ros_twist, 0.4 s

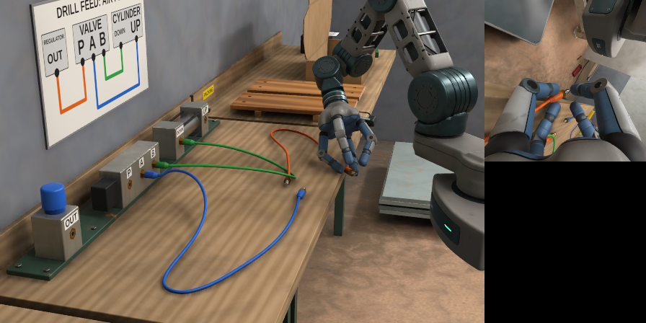R 320 -168 884, -10 79 -60, 37 59 71, 34, tips 0 -27 157, 26 0 157, 0 26 157, -26 0 157. Base. Camera 625 1302 1445, -4 -94 -35, -100 4 -1

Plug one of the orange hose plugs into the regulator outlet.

twist: {linear: {x: -0.003, y: -0.002, z: -0.005}, angular: {x: 0.03, y: -0.07, z: 0.00}}
gripper: {position: 0.014}
thumb: {thumb_x: 0.000, thumb_y: 0.025, thumb_z: -0.001}
index: {index_x: -0.026, index_y: 0.000, index_z: -0.001}
middle: {middle_x: 0.000, middle_y: -0.026, middle_z: -0.001}
ring: {ring_x: 0.025, ring_y: 0.000, ring_z: -0.002}
cmd_vel: {linear: {x: 0.000, y: 0.000}, angular: {z: 0.000}}
